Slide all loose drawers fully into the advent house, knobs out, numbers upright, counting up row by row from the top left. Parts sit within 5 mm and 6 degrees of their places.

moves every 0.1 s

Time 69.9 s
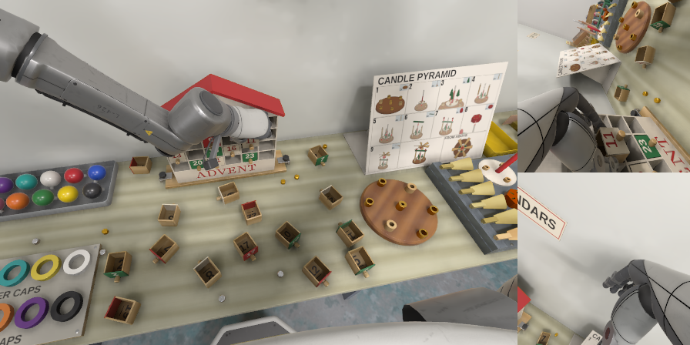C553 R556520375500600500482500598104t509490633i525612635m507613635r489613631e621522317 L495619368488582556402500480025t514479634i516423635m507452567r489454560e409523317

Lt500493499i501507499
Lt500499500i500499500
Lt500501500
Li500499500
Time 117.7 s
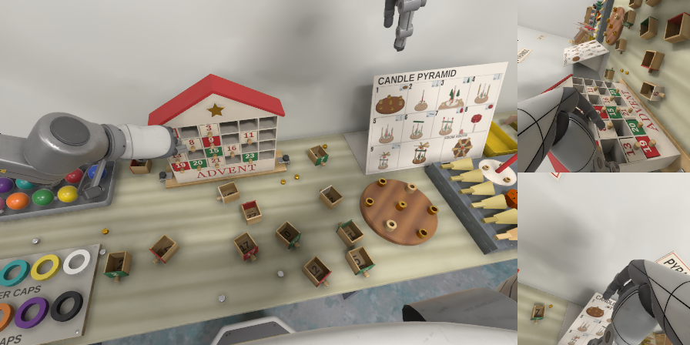C553 R557551361516599498517500599042t512510634i516589636m507547580r489544572e626519311 L443613352487578562402500479035t513484634i516414635m507453580r489457571e365522284

R499550475498517492500t501511499i501490499m500500498r500500498e487488509 L458479494500498500500
R499550475497517492500t500499500i500499500m500499500r500499500e483489514 L452477493500498500500
R499550476497517493500t500499500i500500499m500500501e478490518 L450476493500497500500
R500551477496517493500t500498500i500504500m500500501r500500501e474491521 L450476493
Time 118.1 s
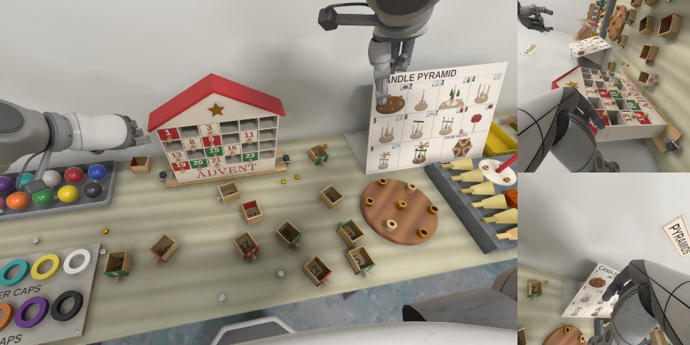C553 R557573351525596489540500592038t512512634i516587635m507547580r489543572e621514316 L424604349485578561403501476035t513484634i516414635m507453580r489457571e356518265

R501551477496517493500i500502500e470494524 L450476494500497500500
R501551477495517493500t500501500e467496526 L451477494
R501551477495517493500e463499528 L451477494499497500500
R501551477495517493500e460500528 L451476493
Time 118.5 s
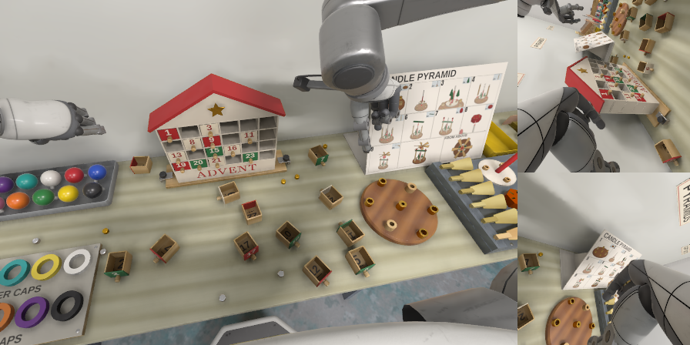C553 R558594342531592477561500579038t512513634i516588635m507547580r489544572e608512326 L403595347483578560404501473035t513484634i516414635m507453580r489457571e351518245

R502551477495517494500e458503526 L450476494500497500500
R502551477495517495500e461511525 L451477494
R503551477494516495500e469526524 L452477494500497501500
R503552478494516495500 L457479494
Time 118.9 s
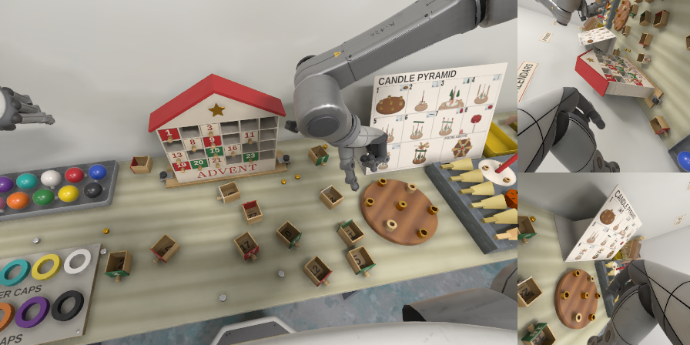C553 R559615332531587462578500563038t512513634i516588635m507547580r489544572e593517336 L383586345481578560405501470035t513484634i516414635m507453580r489457571e350518231

R504552479494515496500 L464481495500498501500
R503548483495513497500 L473485497500498500500
R502542487496510498500 L480489497
R501532492498506500500 L489493498
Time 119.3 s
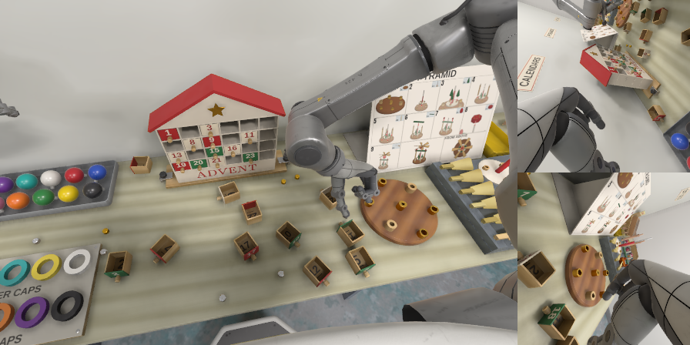C553 R559634325528583451587499549038t512513634i516588635m507547580r489544572e587535342 L371580343481578560405501468035t513484634i516414635m507453580r489457571e350519225

R501523495499503500500
R502513497 L501498499
hold
R501500500
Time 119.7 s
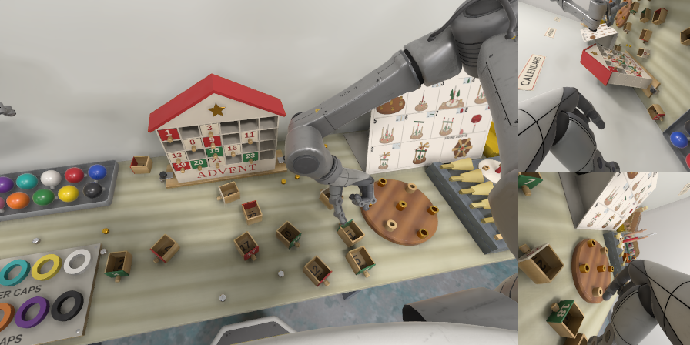C553 R559639324527583451588500547038t512513634i516588635m507547580r489544572e586541343 L371580343481578559405501468035t513484634i516414635m507453580r489457571e350519225

hold
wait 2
R502499499
R502499498 L503498500
R502499498
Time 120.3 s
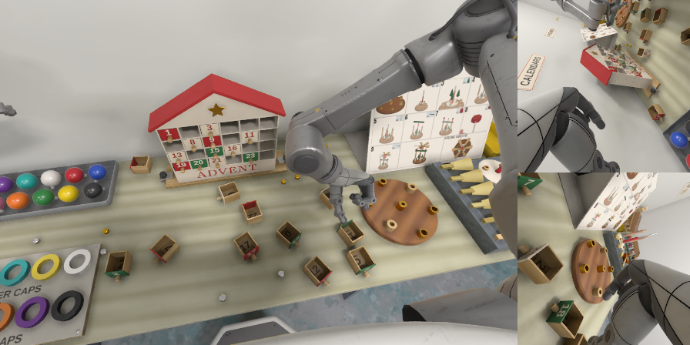C553 R559639324527583451588500547038t512513634i516588635m507547580r489544572e586540343 L371580343480578559405501468035t513484634i516414635m507453580r489457571e350519225

hold
hold
R501506500
R501514500
R501524499500500501500
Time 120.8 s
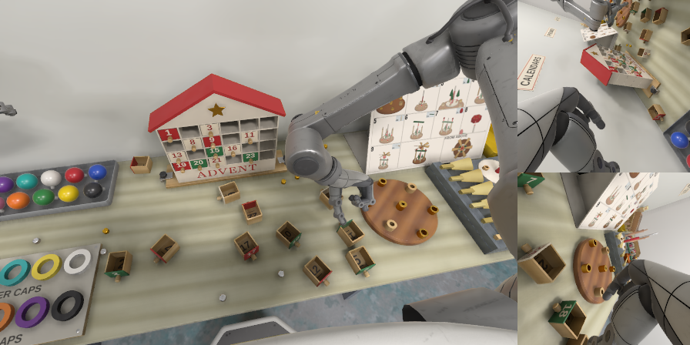C553 R559640325527583451588500547038t512513634i516588635m507547580r489544572e586542343 L371580344480578559405501468035t513484634i516414635m507453580r489457571e350518225

R502529500t500499500i500498500
R502531499t501503500i500495500
R501528499t501506500i500492500e489518503
R500522499t502509500i500490500e490515502
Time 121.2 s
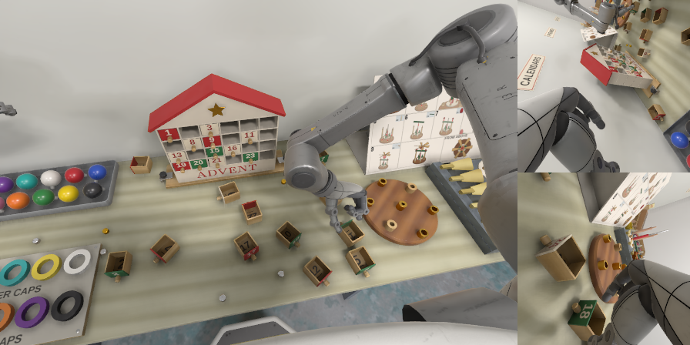C553 R560653324526583450588500547033t513516634i516584635m507547580r489544572e583551344 L371580343480578559405501468035t513484634i516414635m507453580r489457571e350518225

R500515499t502509500i500490500
R501507499t501508500i500495500
Rt499498500
R501500500t500503499i501492498m500500498r500500498
